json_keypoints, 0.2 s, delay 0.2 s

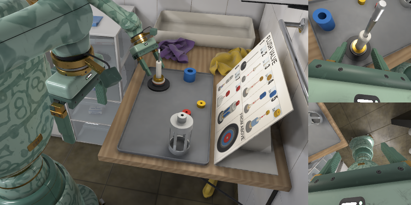R 409 -45 1123, 0 0 -100, 0 -100 0, 110. L 336 510 875, 62 -26 -74, -39 -92 -1, 66. Base. Camera 683 -359 1503, -28 70 -65, 93 38 0
{"right": {"points": [409.0, -44.9, 1243.0, 408.8, 20.0, 1123.0, 408.9, -110.0, 1123.1]}, "left": {"points": [261.6, 541.3, 963.5, 319.2, 470.7, 874.4, 352.7, 550.2, 874.8]}, "base": [0.0, 0.0, 0.000]}

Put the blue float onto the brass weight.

{"right": {"points": [409.0, -45.0, 1243.3, 408.9, 20.0, 1123.3, 409.0, -110.0, 1123.3]}, "left": {"points": [255.5, 551.5, 1055.8, 315.3, 481.4, 966.4, 347.1, 566.9, 967.2]}}
